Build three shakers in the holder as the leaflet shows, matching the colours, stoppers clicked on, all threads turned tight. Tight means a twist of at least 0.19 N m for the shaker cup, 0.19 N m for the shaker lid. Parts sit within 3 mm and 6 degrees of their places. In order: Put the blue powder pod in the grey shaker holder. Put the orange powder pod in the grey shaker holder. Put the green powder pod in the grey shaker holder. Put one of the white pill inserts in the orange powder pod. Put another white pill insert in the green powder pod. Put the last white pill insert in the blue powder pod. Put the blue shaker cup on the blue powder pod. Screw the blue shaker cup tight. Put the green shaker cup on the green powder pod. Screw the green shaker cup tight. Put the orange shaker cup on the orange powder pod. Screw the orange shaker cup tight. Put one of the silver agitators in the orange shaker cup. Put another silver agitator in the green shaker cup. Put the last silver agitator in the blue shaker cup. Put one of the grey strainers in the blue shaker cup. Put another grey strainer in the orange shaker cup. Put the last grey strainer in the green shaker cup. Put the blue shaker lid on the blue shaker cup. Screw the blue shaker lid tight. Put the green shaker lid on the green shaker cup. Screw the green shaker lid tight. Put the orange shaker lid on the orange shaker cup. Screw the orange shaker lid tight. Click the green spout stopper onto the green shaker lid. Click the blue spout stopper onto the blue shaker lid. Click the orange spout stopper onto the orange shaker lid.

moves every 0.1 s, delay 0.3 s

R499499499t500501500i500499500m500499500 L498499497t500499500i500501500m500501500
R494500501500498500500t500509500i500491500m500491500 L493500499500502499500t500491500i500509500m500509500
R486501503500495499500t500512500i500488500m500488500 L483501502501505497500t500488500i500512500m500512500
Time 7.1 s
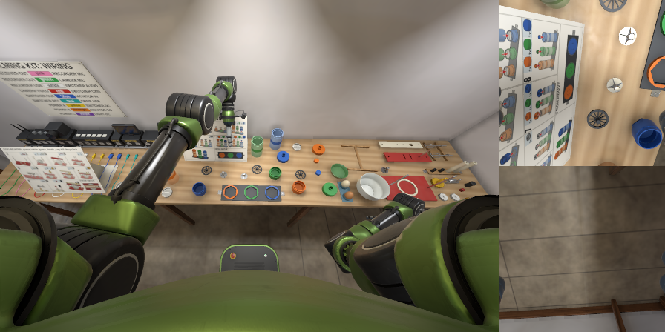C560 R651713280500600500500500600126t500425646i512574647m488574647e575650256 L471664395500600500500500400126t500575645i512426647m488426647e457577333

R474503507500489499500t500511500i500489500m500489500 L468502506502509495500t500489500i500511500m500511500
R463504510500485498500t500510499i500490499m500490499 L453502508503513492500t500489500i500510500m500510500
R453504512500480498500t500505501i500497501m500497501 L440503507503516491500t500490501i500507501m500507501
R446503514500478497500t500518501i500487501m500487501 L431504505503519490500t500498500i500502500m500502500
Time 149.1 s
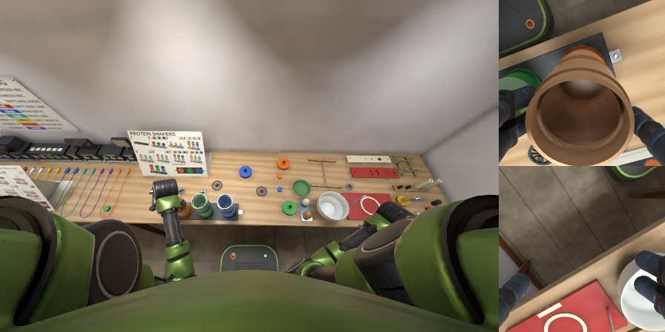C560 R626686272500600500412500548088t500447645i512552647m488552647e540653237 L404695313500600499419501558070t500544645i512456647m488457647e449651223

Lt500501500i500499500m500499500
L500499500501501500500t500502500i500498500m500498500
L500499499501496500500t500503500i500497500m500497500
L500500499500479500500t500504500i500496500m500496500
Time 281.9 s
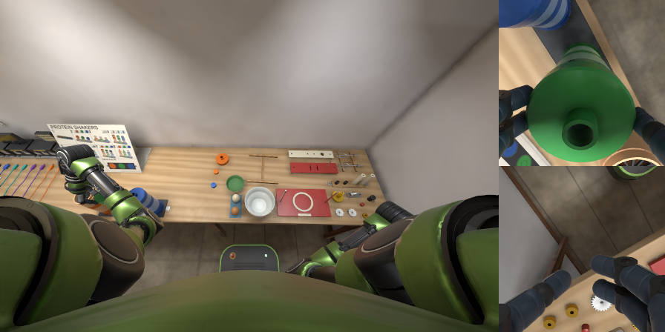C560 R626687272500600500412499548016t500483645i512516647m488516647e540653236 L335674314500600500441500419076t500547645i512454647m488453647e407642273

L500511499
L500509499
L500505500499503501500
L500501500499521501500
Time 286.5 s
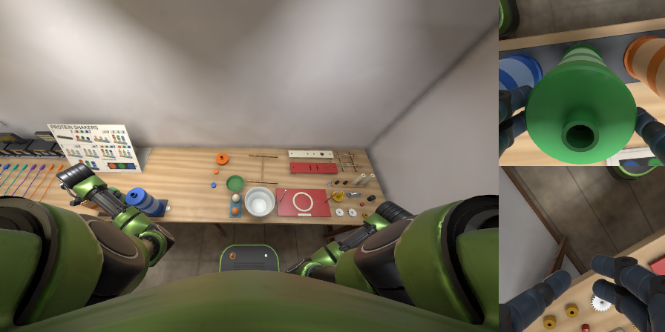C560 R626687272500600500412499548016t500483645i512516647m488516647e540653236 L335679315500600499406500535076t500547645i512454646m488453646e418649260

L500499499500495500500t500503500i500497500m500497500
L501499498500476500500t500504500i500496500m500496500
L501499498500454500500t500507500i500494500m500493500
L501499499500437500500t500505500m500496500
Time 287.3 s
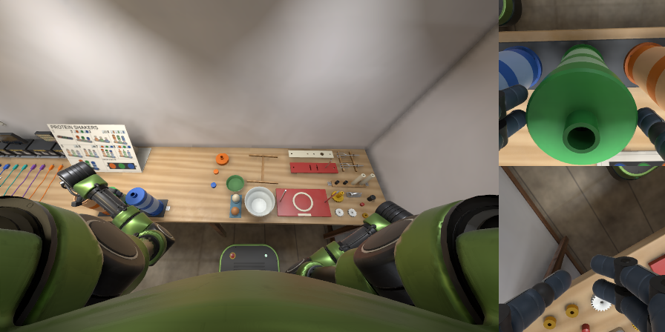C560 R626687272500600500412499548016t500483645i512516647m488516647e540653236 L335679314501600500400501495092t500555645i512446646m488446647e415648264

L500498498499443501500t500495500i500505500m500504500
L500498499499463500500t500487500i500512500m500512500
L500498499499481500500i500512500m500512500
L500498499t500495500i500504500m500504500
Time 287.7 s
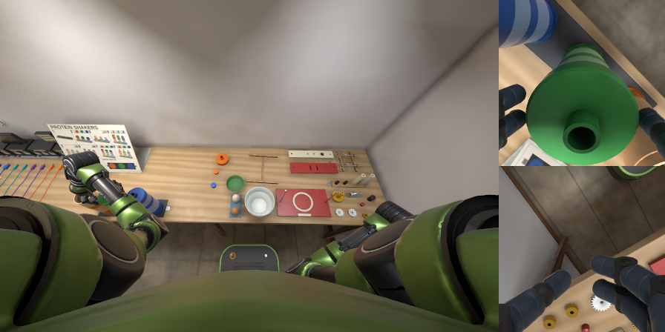C560 R626687272500600500412499548016t500483645i512516647m488516647e540653236 L335679314500600501432501426092t500555645i512446646m488446646e409643272

L501499499500503500500t500491500i500507500m500506500
L501499499500523500500t500484499i500512500m500511500
L501499499500544500500t500483499i500513500m500512500
L501499498500560500500t500481498i500516499m500515499
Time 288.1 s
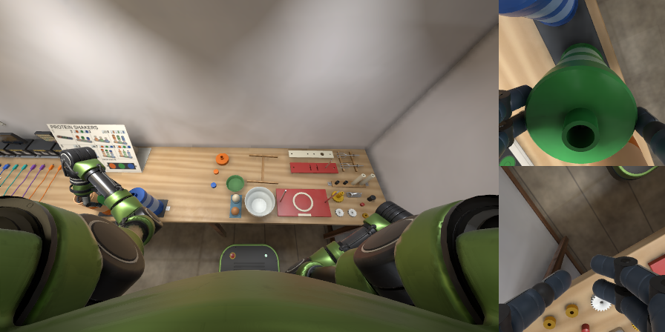C560 R626687272500600500412499548016t500483645i512516647m488516647e540653236 L335679314500600500451500413078t500548645i512453646m488453646e407641274

L501499498500568500500
L501499498500571501500
L501499499501571501500
L501499499501564502500
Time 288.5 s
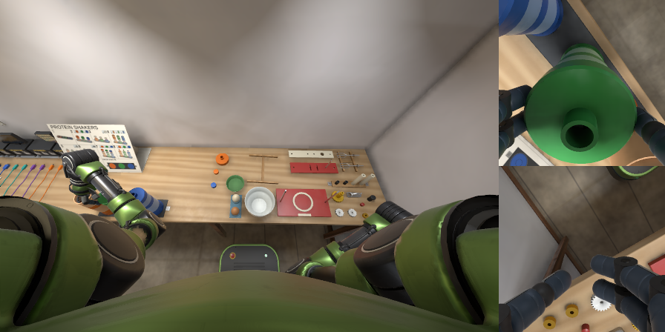C560 R626687272500600500412500548016t500483645i512516647m488516647e540653236 L335679314501600500419501442076t500546645i512453647m488454647e412645268

L500499499501554501500
L500499499501540501500
L500499499501527501500t500486499i500512499m500511499
Lt500495500i500504500m500504500
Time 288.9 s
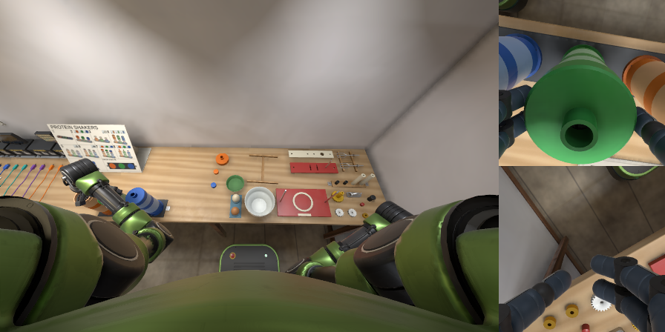C560 R626687272500600500412499548016t500483645i512516647m488516647e540653236 L335679314501600499401501511076t500546645i512453647m488454647e417649261

L500498499501506500500t500501500i500499500m500499500
L501498499501501500500t500502500i500498500m500498500
L500498499500495500500t500503500i500497500m500497500
L501499499500476500500t500504500i500496500m500496500
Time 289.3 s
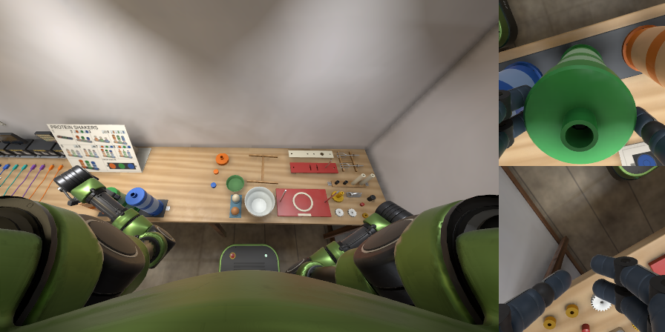C560 R626687272500600500412499548016t500483645i512516647m488516647e540653236 L335679314500600500408500539077t500547645i512452646m488453646e418649260

L501499499500454500500t500508500i500494500m500494500
L501500499500437500500t500506500i500496500m500496500
L500499499500428500500t500503500i500498500
L500499499500425501500
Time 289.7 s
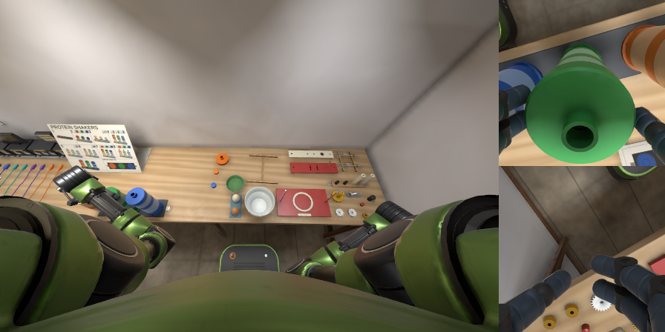C560 R626687272500600500412499548016t500483645i512516647m488516647e540653236 L335679314501600500402501522087t500552645i512448647m488448647e418649261

L499498499499425501500
L499498499499432501500
L500498499498443501500t500495500i500504500m500504500
L500498499499463500500t500487500i500512500m500512500
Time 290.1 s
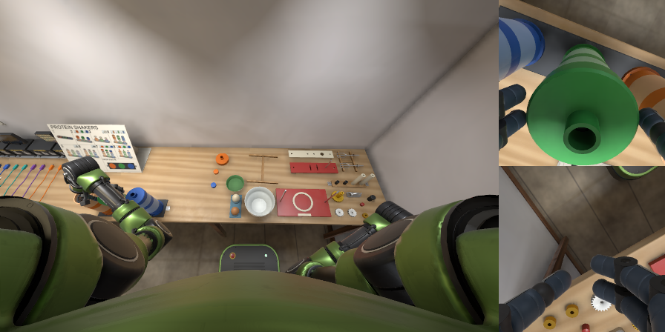C560 R626687272500600500412499548016t500483645i512516647m488516647e540653236 L335680314501600501410501456092t500555645i512446647m488446647e412646268

L501498499499481500500i500512500m500512500
L500498498500494500500t500497500i500502500m500502500
L501499498500503500500t500493500i500504500m500504500
L501499499500523500500t500486499i500509500m500509500
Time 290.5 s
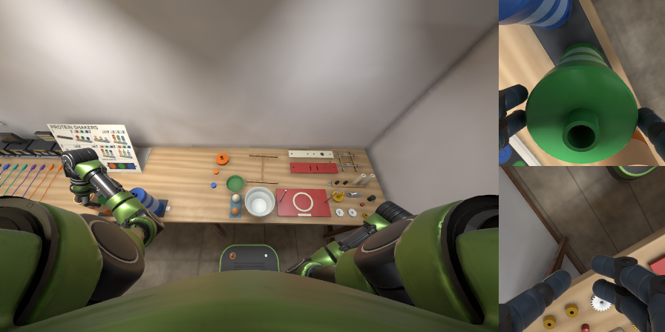C560 R626687272500600500412499548016t500483645i512516647m488516647e540653236 L335679314500600500449500414079t500548645i512452647m488452647e407642273

L501499499500544500500t500483499i500513500m500513500
L501499499500560500500
L501499499500568500500t500482498i500516499m500516499
L501499499500571501500
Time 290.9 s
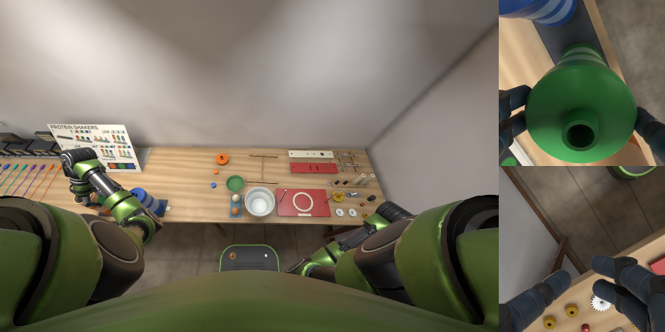C560 R626687272500600500412500548016t500483645i512516647m488516647e540653236 L335679314500600500442500418077t500546645i512452647m488453647e409643272

L501499499501571501500
L500499499501564501500
L500499499501554501500
L500499499501540501500
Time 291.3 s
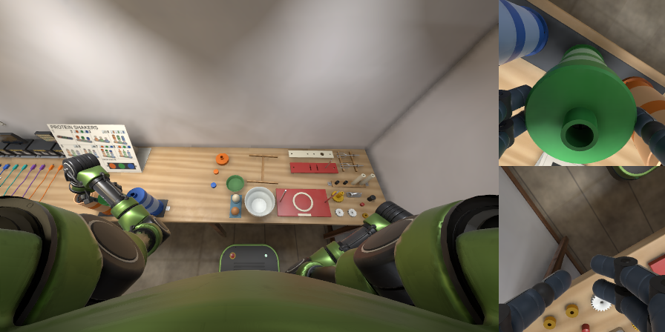C560 R626687272500600500412499548016t500483645i512516647m488516647e540653236 L335680314501600500403501476076t500546645i512453647m488453647e415647264

L500499499501527501500
L500499499501515501500
hold
L501499499501503500500
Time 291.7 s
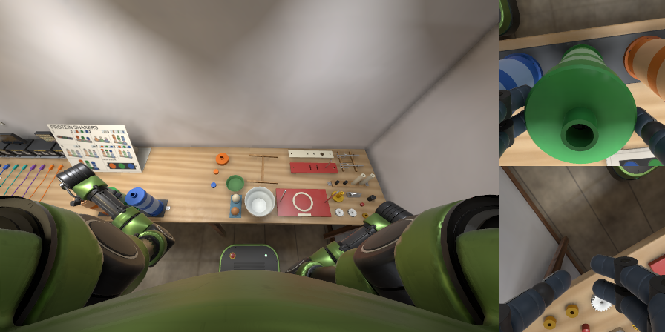C560 R626687272500600500412499548016t500483645i512516647m488516647e540653236 L335680315500600499406501535076t500546645i512453647m488453647e418649260

hold
hold
hold
hold
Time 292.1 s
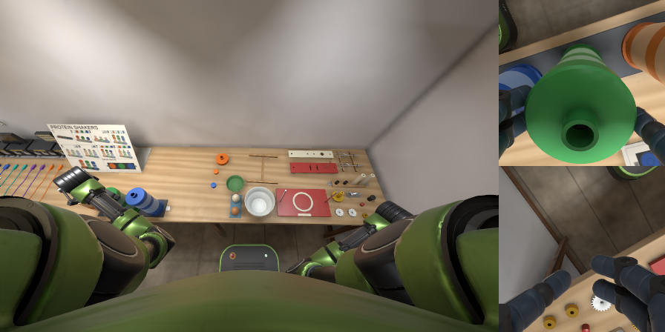C560 R626687272500600500412499548016t500483645i512516647m488516647e540653236 L335680315500600500409500541076t500546645i512453647m488453647e418649260

hold
hold
L501499498
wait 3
L501499499500499500500t500491500i500508500m500508500
Lt500500501i500500501m500500501
L501499499500498500500t500501500i500498500m500498500
L500499498500494500500t500502500i500497500m500497500
L501499498500476500500t500503500i500496500m500496500
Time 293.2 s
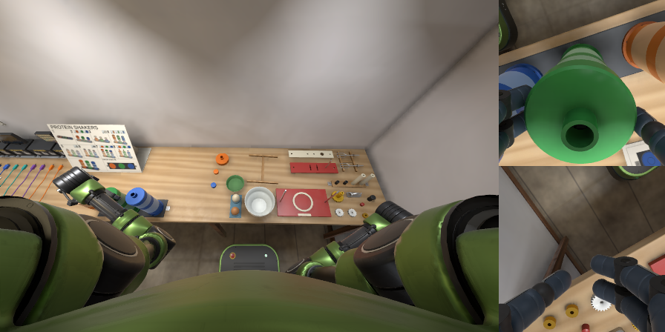C560 R626687272500600500412499548016t500483645i512516647m488516647e540653236 L335680314500600500409500540077t500547645i512453647m488453647e418649260

L501499498500454500500t500508500i500493500m500494500
L501499499500437500500t500508500i500496500m500496500
L500499499500428501500
L499499499499425501500t500501500
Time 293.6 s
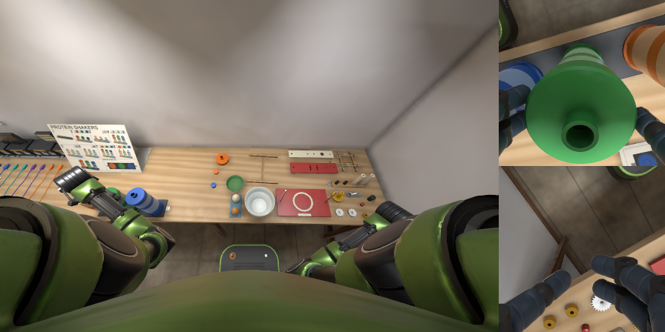C560 R626687272500600500412499548016t500483645i512516647m488516647e540653236 L335680314501600500404501529084t500550645i512449647m488450647e418649261

L499498500499425501500
L499498499499432501500
L500498499499444501500t500496500i500503499m500503499
L500498498499463500500t500488500i500511499m500511499
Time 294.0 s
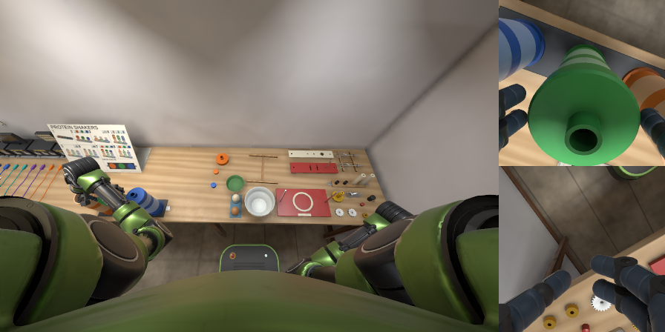C560 R626687272500600500412499548016t500483645i512516647m488516647e540653236 L335680314501600501415501447093t500556645i512446647m488447647e412646268

L500498499499481500500t500488500i500511500m500511500
Lt500498500i500502500m500502500
L501499499500503500500t500494500i500504500m500506500
L501499499500523500500t500487500i500509500m500511500
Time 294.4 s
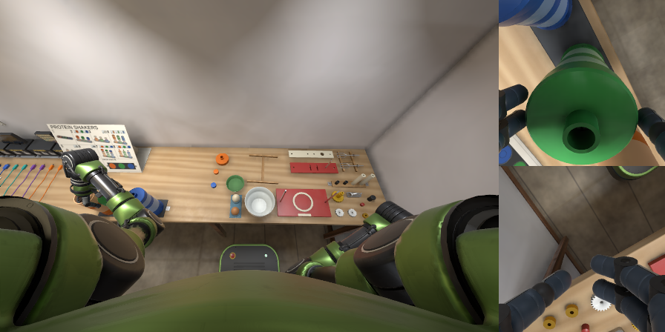C560 R626687272500600500412499548016t500483645i512516647m488516647e540653236 L335680314500600501449500414080t500549645i512452646m488452646e407642273

L501499499500544500500t500482499i500513500m500514500
L501499499500560500500
L501499499500568500500t500481498i500514499m500516499
L501499498500571501500
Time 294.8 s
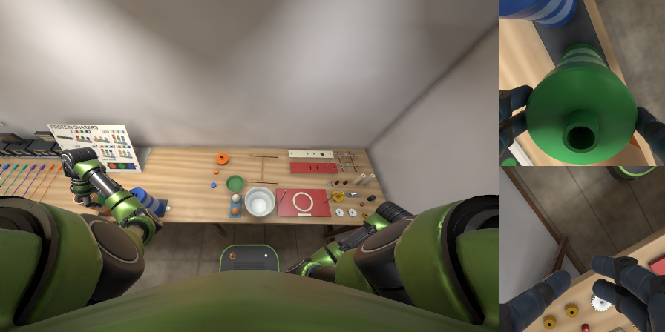C560 R626687272500600500412499548016t500483645i512516647m488516647e540653236 L335680314500600500442500418077t500548646i512454646m488453646e409643272

L501499499501571501500t500482498
L500499499501564501500
L500499499501554501500
L500499499501539501500
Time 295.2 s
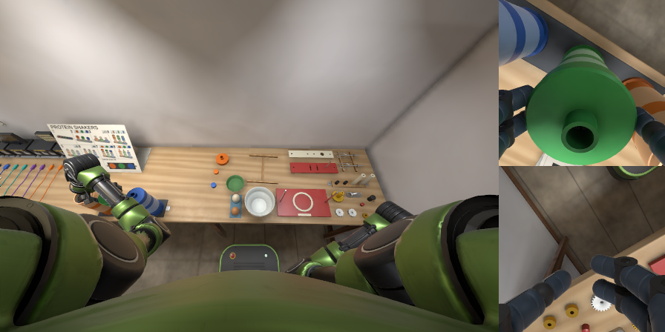C560 R626687272500600500412499548016t500483645i512516647m488516647e540653236 L335680314501600499403501476076t500547645i512454647m488454647e416648264

L500499499501527501500t500486499i500510499m500512499
Lt500495500i500504500m500504500
L500499499501506500500t500501500i500499500m500499500
L501499499501501500500t500502500i500498500m500498500
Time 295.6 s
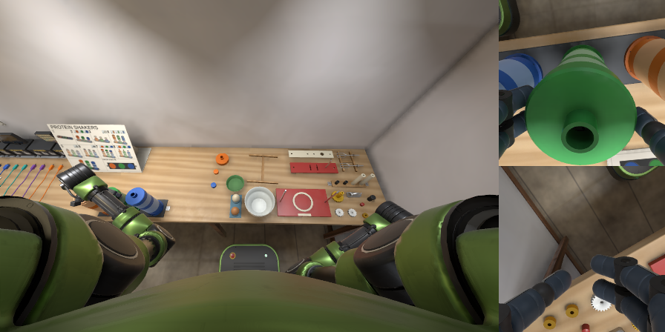C560 R626687272500600500412499548016t500483645i512516647m488516647e540653236 L335680314500600499405501532076t500547645i512454647m488454647e418649260

L501499499501495500500t500503500i500497500m500497500
L501499499500479500500t500504500i500496500m500496500
L501499499500460500500t500507500i500494500m500494500
L501499499500445500500t500505500m500496500
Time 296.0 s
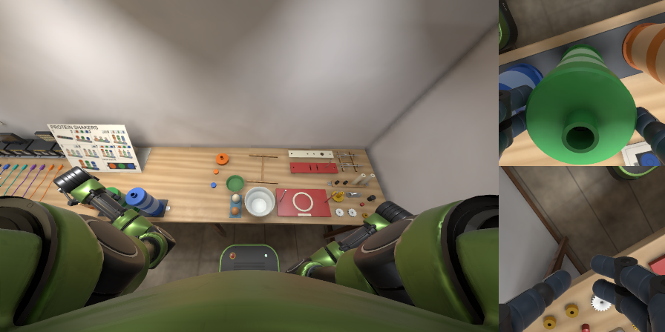C560 R626687272500600500412499548016t500483645i512516647m488516647e540653236 L335680314500600500408500539081t500549645i512452647m488451647e418649260

L500499499500438500500
L500499499500435501500
L499498499499436501500
L500498499499442501500
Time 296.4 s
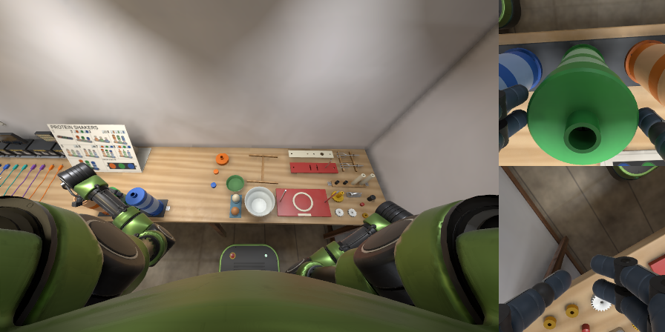C560 R626687272500600500412499548016t500483645i512516647m488516647e540653236 L335680314501600500400501492092t500555645i512446647m488447647e416648263

L500498499499451501500t500495500i500504500m500504500
L500498499499468500500t500487500i500512500m500512500
Li500512500m500512500
L501499499500495500500t500497500i500502500m500502500
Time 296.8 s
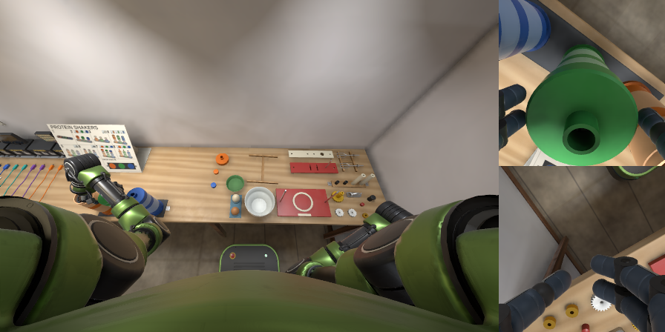C560 R626687272500600500412499548016t500483645i512516647m488516647e540653236 L335680314500600501425501434091t500555645i512447647m488447647e411644270

L501499499500503500500t500492500i500504500m500506500
L501499499500521500500t500485499i500509500m500511500
L501499499500539500500t500483499i500512500m500513500
L501499499500554500500t500482498i500515499m500516499
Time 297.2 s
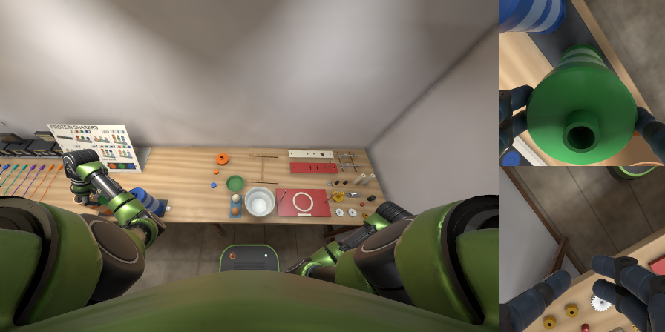C560 R626687272500600500412499548016t500483645i512516647m488516647e540653236 L335680314500600500435500424079t500548645i512453647m488452647e409643271

L501499499500559500500t500482498
L500499499500555501500m500516499
L500499499501547501500
L500499499501535501500
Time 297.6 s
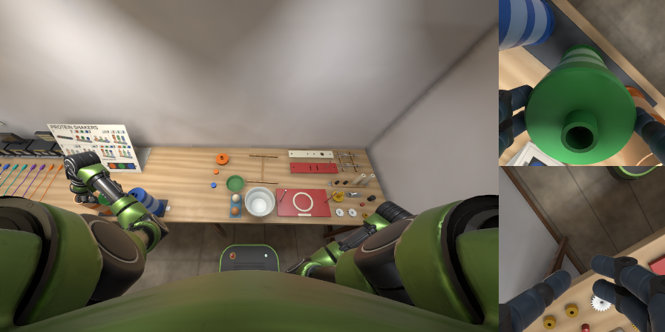C560 R626687272500600500412499548016t500483645i512516647m488516647e540653236 L335680314501600500411501455076t500546645i512454647m488453647e414646267

L501499499501525501500
hold
L501498499501508500500
hold
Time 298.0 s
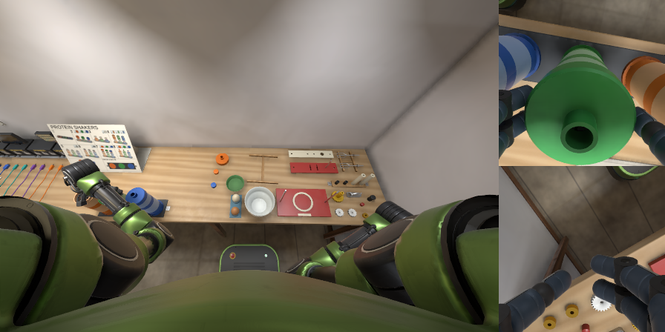C560 R626687272500600500412499548016t500483645i512516647m488516647e540653236 L335680314500600499400500504076t500546645i512454647m488453647e417648262

hold
L501499500
hold
Lt500487499i500510499m500512499
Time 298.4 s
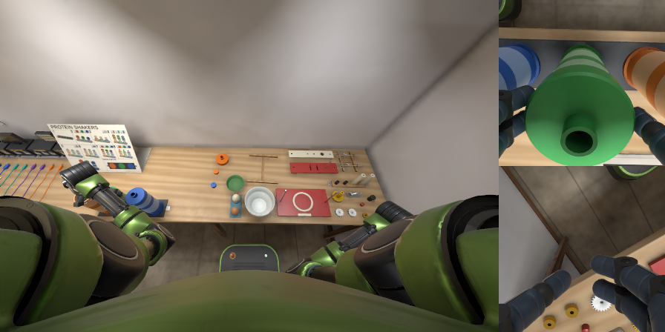C560 R626687272500600500412499548016t500483645i512516647m488516647e540653236 L335680314500600500400500508076t500546645i512454647m488453647e417649262

L501498500t500495500i500503500m500504500
Lt500501500i500499500m500499500
L501497500t500502500i500498500m500498500
L501495499t500503500i500497500m500497500
L501487498t500504500i500496500m500496500
L501477498t500510500i500491500m500491500
L503468500500501500500i500493500m500495500
